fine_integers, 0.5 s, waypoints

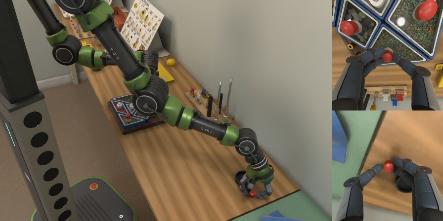R 377 -709 819, 0 3 -100, -28 96 3, 23, tips 0 -21 145, 12 20 147, -12 19 147. L 441 -71 874, -1 -8 -100, 55 83 -7, 14, tips 0 17 144, 12 -14 146, -12 -13 146. Base. Camera -346 -1024 1774, 53 57 -62, 73 -68 0
37714,-70906,81936,-4497,31080,493,2258,0,-2058,14529,1152,1953,14654,-1151,1866,14678,44064,-7143,87398,9036,29967,-1204,1380,0,1706,14423,1152,-1428,14580,-1151,-1340,14560,0,0,0

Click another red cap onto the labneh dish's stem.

37715,-70893,81954,-4497,31081,495,0,0,-1340,14357,1151,993,14531,-1151,922,14516,44373,-4479,91076,9101,29958,-1194,4261,0,3074,14523,1151,-2940,14676,-1151,-2966,14663,2,4,4
